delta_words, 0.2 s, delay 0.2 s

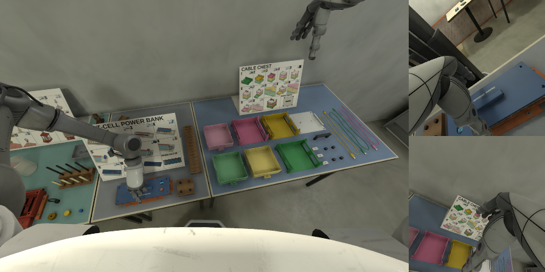R 301 230 498, 0 100 0, 1 0 100, 104, tips 9 -10 133, 25 112 135, 6 113 135, -11 113 131. L -293 717 207, 0 100 -1, -18 1 98, 73, tips 9 10 133, 17 -111 135, 6 -47 81, -11 -43 71. Base. Camera 785, 0 82 57, 100 0 0

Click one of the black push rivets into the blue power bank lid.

R right 0t500500500m500500500 L right 41 up 8 cw 16 close 22t503484501i500514501m500500500r500500500 B500500500
